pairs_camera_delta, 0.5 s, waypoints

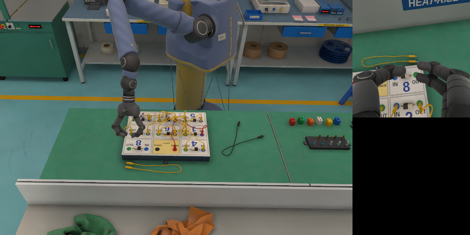R -234 94 1399, -4 97 26, -98 -9 16, 22, tips 0 -23 159, 15 22 160, -15 22 160. Base. Camera 1194, 2 -73 -68

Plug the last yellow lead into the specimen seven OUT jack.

position x=-21 y=+106 z=+18 rotation rx=-4.0 ry=-12.4 rz=-7.0 grip=+1 thumb thumb_x=+0 thumb_y=+0 thumb_z=+0 index index_x=+0 index_y=+0 index_z=+0 middle middle_x=+0 middle_y=+1 middle_z=+0 | base forward=+0 left=+0 turn_left=+0.0
